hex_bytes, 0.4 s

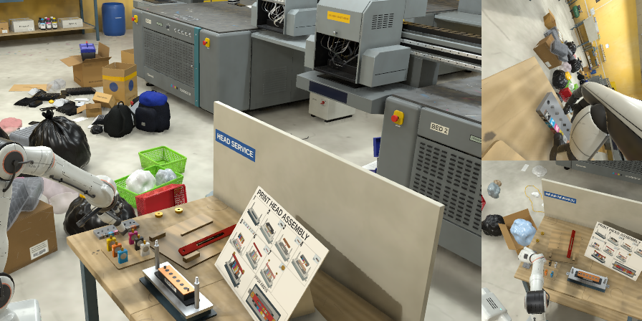R -416 1050 1834, 40 87 30, -59 0 81, 30, tips 22 31 158, 23 102 160, 9 62 94, -14 58 84, -30 58 76. Base. Camera 1055, 1 39 92, 100 -3 0

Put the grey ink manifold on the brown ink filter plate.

75B7CF6E380880180DE408008008008008008008008077D88068177E07F780E7E3800800800
